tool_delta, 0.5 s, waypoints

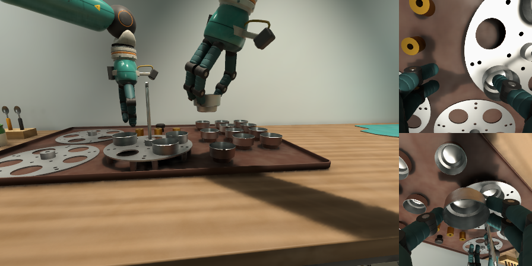R 18 5 369, -28 93 23, -64 0 -77, 49, tips 0 -33 145, 12 32 146, -12 33 147. L -187 71 488, 2 100 0, 43 -1 -90, 65, tips 0 42 145, 12 -40 146, -12 -41 147. Base. Head 27 13. Camera 150, 0 22 97, 100 0 0

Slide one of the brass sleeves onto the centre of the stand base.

R427587549506499517485t500511498i500492499m500491499 L520447508503466522501t500500500i500500500m500500500 B500500500 E500500
